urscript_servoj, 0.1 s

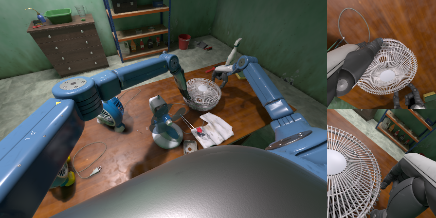R joints 13 53 7 75 62 -62 -22, 703 -757 122, 2 0 -100, 100 5 2, 34, tips 17 28 176, 20 106 178, 9 62 103, -14 57 92, -30 56 83. L joints 78 -17 -95 52 -82 44 -25, 707 -525 257, 3 -97 -22, 1 -22 97, 42, tips 79 -148 106, 38 -204 138, 7 -218 145, -25 -206 138, -56 -174 121. Torso joints 457. Camera 128 -39 806, 58 -26 -77, -42 -91 0
servoj([0.2211, 0.9230, 0.1278, 1.3014, 1.0838, -1.0905, -0.3889]) # right
rq_move(191) # right
set_thumb([0.017, 0.028, 0.176]) # right
set_index([0.020, 0.106, 0.178]) # right
set_middle([0.009, 0.062, 0.103]) # right
set_ring([-0.014, 0.057, 0.092]) # right
set_little([-0.030, 0.056, 0.083]) # right
servoj([1.3690, -0.3005, -1.6624, 0.9145, -1.4309, 0.7670, -0.4368]) # left
rq_move(177) # left
set_thumb([0.079, -0.148, 0.106]) # left
set_index([0.038, -0.204, 0.138]) # left
set_middle([0.007, -0.218, 0.145]) # left
set_ring([-0.025, -0.206, 0.138]) # left
set_little([-0.056, -0.174, 0.121]) # left
set_torso([0.457])

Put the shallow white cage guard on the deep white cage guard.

servoj([0.2213, 0.9178, 0.1237, 1.2983, 1.0879, -1.0890, -0.3951]) # right
rq_move(194) # right
set_thumb([0.021, 0.029, 0.177]) # right
set_index([0.022, 0.104, 0.178]) # right
set_middle([0.009, 0.062, 0.102]) # right
set_little([-0.030, 0.056, 0.082]) # right
servoj([1.3385, -0.2960, -1.6476, 0.9162, -1.4322, 0.7121, -0.4637]) # left
rq_move(205) # left
set_thumb([0.078, -0.148, 0.106]) # left
set_index([0.038, -0.204, 0.137]) # left
set_middle([0.007, -0.203, 0.160]) # left
